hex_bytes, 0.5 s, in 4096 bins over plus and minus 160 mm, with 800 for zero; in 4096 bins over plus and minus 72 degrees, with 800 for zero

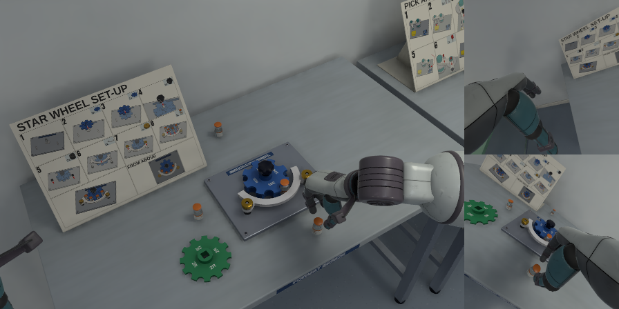R 159 876 623, 0 100 0, -55 0 84, 17, tips 22 32 153, 23 84 155, 9 54 93. L -407 631 310, -1 100 0, 75 0 -66, 119, tips 22 14 152, 30 -130 154, 6 -130 154. Camera 946, -4 72 69, 100 6 0

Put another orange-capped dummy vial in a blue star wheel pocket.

81780D8C3800800800ECD7FE8448008107B6801800800800801800800800800800000800800800800800800800800800
